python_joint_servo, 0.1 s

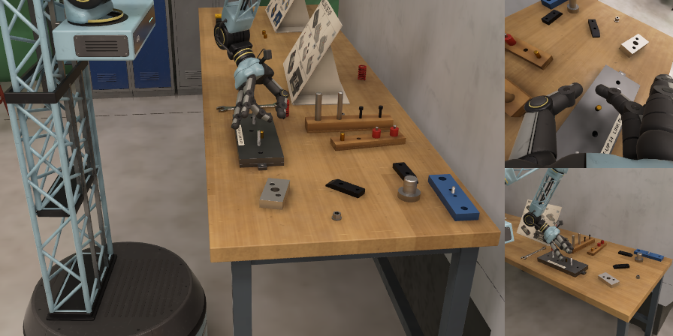R joints 16 60 34 139 63 -82 83, 537 -56 99, 44 -63 -64, -78 -62 7, 22, tips 0 -23 175, 30 116 165, 0 22 178, -30 116 165. Torso joints 677. Base. Camera 517 -1674 775, -2 88 -47, 100 2 -1
arm.servo_j([0.275, 1.046, 0.593, 2.433, 1.092, -1.433, 1.446])
arm.gripper.move(0.022)
arm.move_thumb(0.000, -0.023, 0.175)
arm.move_index(0.030, 0.116, 0.165)
arm.move_middle(0.000, 0.022, 0.178)
arm.move_ring(-0.030, 0.116, 0.165)
torso.move(0.677)
base.move(0.000, 0.000, 0.000)

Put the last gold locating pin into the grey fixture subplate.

arm.servo_j([0.337, 0.977, 0.586, 2.418, 0.947, -1.319, 1.302])
arm.gripper.move(0.025)
arm.move_thumb(0.000, -0.026, 0.176)
arm.move_index(0.030, 0.121, 0.161)
arm.move_middle(0.000, 0.023, 0.178)
arm.move_ring(-0.030, 0.121, 0.161)
torso.move(0.679)
